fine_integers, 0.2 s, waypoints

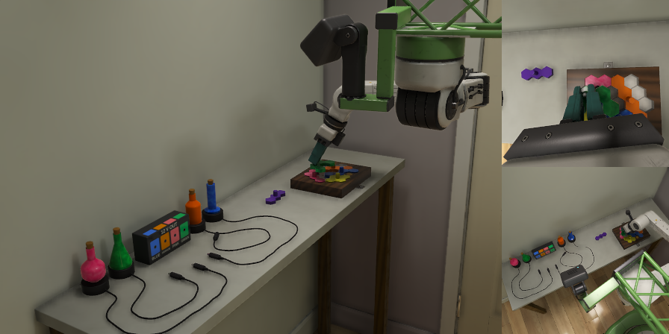R 698 -327 892, 45 0 -89, -1 -100 -1, 12. Base. Camera 142 1310 1484, 40 -85 -34, -91 -42 -4
69814,-32709,89227,-30517,166,-7318,1203,0,0,0

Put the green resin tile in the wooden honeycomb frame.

69289,-35061,88695,-30585,3,-7290,40,21,9,0
